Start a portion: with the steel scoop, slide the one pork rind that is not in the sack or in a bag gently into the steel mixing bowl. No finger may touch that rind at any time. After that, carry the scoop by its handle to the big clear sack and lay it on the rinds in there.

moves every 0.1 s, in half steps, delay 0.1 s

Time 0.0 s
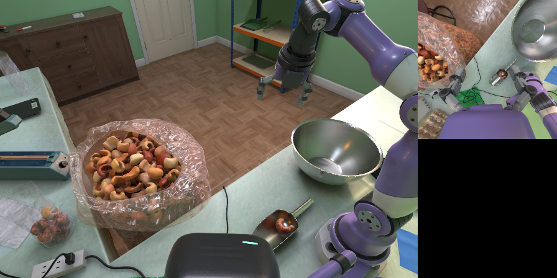C543 R538581366494596526598511483082

hold
R500502500498504504500
R500504498497508510500
R498510494491518518500
R498518492485532529500
R497526488476546541500
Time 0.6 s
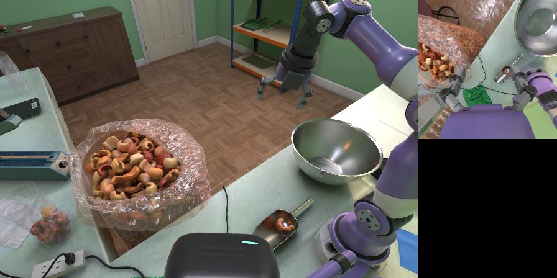C543 R537583365486596523594520472082

R497532484466558550500
R499538480456566548500
R499542480450572545500
R501542480444574539500
R503540480440574533468
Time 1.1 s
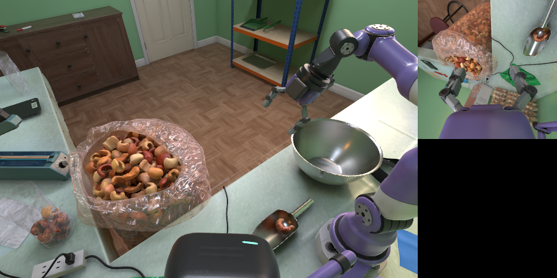C543 R537593360453588507546530417082

R503542480433572523500
R505544480429570514500
R507546478426566506500
R509546476424566498500
R513548475423564488500
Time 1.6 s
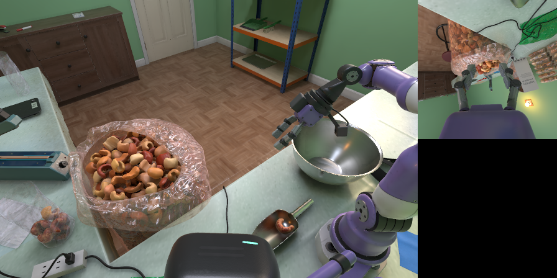C543 R538605354438578489480471407049

R515550473423562480500
R517550471425560472500
R517550471426560464500
R520550469432560457500
R522550467436560451500
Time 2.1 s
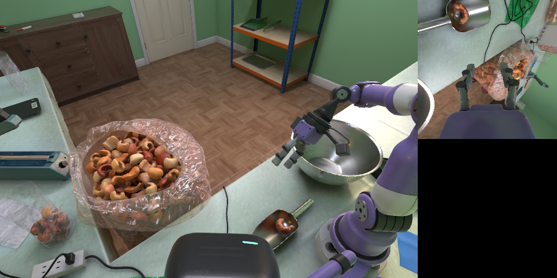C543 R542617348443577471432436464050

R526550465443562445500
R530550464451566440500
R532548464461568438500
R530546466471566435500
R525542475483560441500
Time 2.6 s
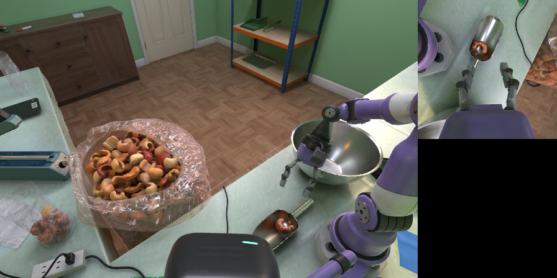C543 R549631338463583459411480541050

R517534485492550452500
R510524494498536466500
R504516498501524478500
R502508500501512488500
hold
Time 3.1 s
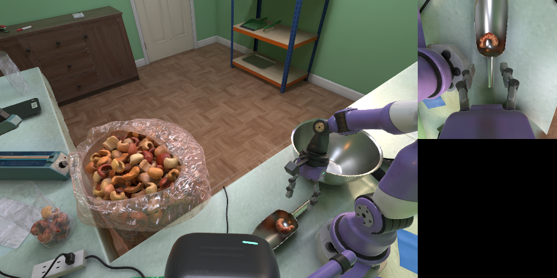C543 R553640334481591463436517575050

hold
R498504500
R498512500
R500522498498500502500
R502532496
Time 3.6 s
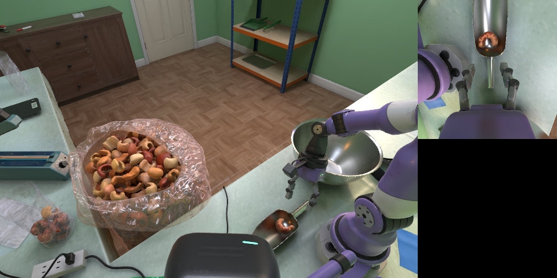C543 R553642334482591464437518576050

R502542496498498502500
R502546496496498502500
R500544498
R500536500500500502460
R500524500502500500460
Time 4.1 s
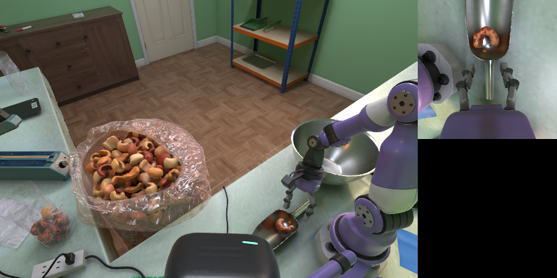C543 R554654333480590461436519575050

R500514500502500500460
R500506500
hold
R500500500500500500460
R500500500500500500472
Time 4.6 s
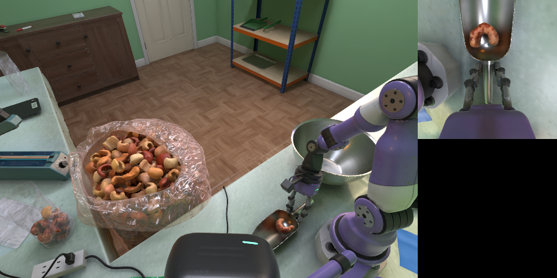C543 R554656333480590461436518575020

hold
hold
R498492500498504500500
R496482498498508502500
R488464499496516506500
R480448501494526508500
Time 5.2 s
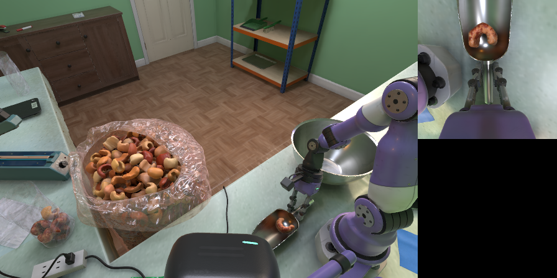C543 R553655333479590461438518577018

R472438507491538514500
R467434514489548521500
R471434523489554523500
R482438531491558520500
R494446538493560514500
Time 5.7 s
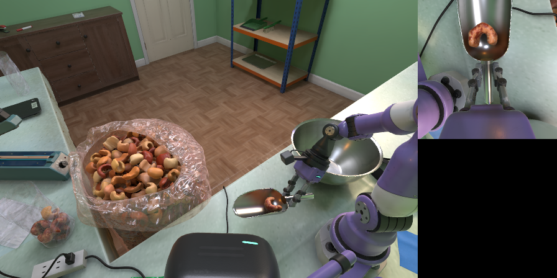C543 R546638336453582468469518593018

R504454544494562508500
R512460547496562504500
R518464547498562500500
R524464547502562498500
R530466545504562496500
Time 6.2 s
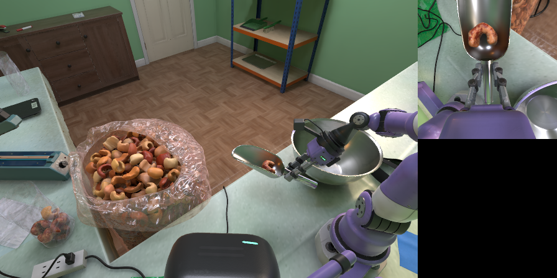C543 R547627346437578495518521596018

R538470540504562492500
R546474538503560490500
R556478535503560486500
R566482529501560484500
R581486524493556480500
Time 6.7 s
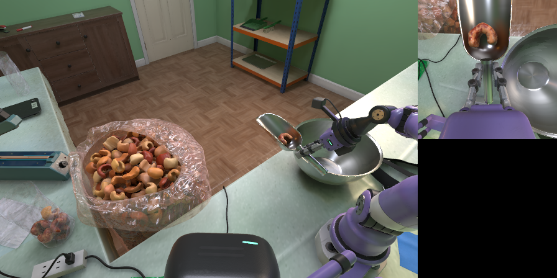C543 R560618358454582535574514566018

R595488519483552477500
R597492511469544480500
R590494504461536482500
R574496500461526488500
R552498497468518492500
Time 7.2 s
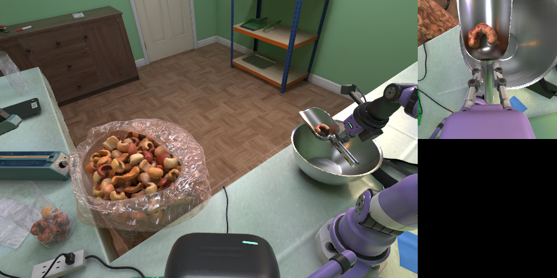C543 R584615362486594530597506525018

R532500498476512495500
R518500499486506497500
hold
R502500500498500500500
hold
